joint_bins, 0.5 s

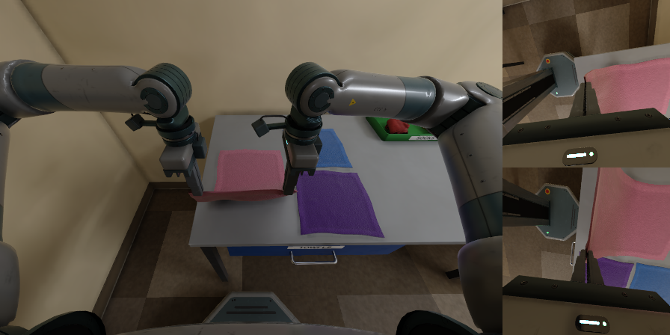R joints 89 31 -77 131 -78 99 11, 410 -98 1022, -8 0 -100, 100 0 -8, 5. L joints 98 38 -87 134 104 -91 6, 406 141 1022, -8 0 -100, 100 1 -8, 3. Torso joints 701. Base. Head 0 49. Camera 134 0 1424, 66 0 -75, 0 -100 0

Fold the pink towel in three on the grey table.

129 127 128 126 131 129 128 13 131 128 126 127 131 129 126 0 128 128 128 128 128 128
